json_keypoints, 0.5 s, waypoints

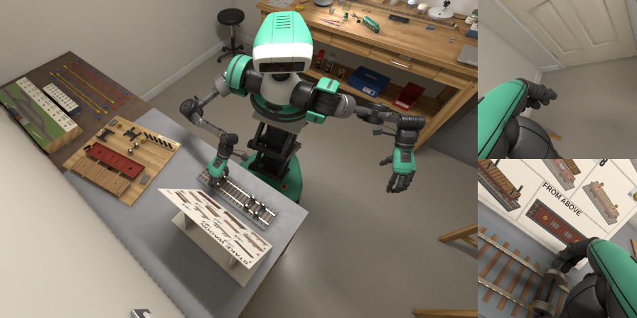R 501 -80 889, 1 0 -100, 98 -18 1, 68, tips 15 5 124, 24 87 126, 7 87 126, -10 42 59, -22 41 53. L 240 539 1029, 0 0 -100, -90 -43 1, 96, tips 15 12 123, 21 -106 124, 4 -106 125, -13 -107 122, -28 -104 102. Base. Camera 866 284 1826, -45 -31 -84, -49 87 -5
{"right": {"points": [500.0, -80.2, 1008.8, 457.7, -72.0, 888.5, 544.1, -87.8, 889.1], "thumb": [14.7, 4.5, 124.3], "index": [23.7, 87.4, 125.6], "middle": [6.5, 87.4, 125.5], "ring": [-10.2, 41.7, 58.8], "little": [-21.7, 40.7, 53.2]}, "left": {"points": [240.3, 539.6, 1148.9, 187.4, 514.2, 1029.2, 292.1, 564.1, 1028.6], "thumb": [15.1, 12.0, 123.1], "index": [21.1, -105.7, 124.2], "middle": [4.0, -106.2, 125.3], "ring": [-12.5, -106.9, 121.5], "little": [-28.1, -104.4, 102.2]}, "base": [0.0, 0.0, 0.000]}

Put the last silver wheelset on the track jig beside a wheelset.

{"right": {"points": [501.9, -90.2, 1028.9, 458.2, -81.4, 908.9, 545.9, -97.4, 909.0], "thumb": [14.7, 4.9, 124.3], "index": [23.6, 88.8, 125.5], "middle": [6.5, 89.0, 125.5], "ring": [-10.2, 40.3, 65.1], "little": [-21.6, 39.7, 58.0]}, "left": {"points": [240.8, 540.2, 1148.7, 187.4, 515.0, 1029.2, 292.5, 564.1, 1028.2]}, "base": [0.1, 0.2, 0.000]}
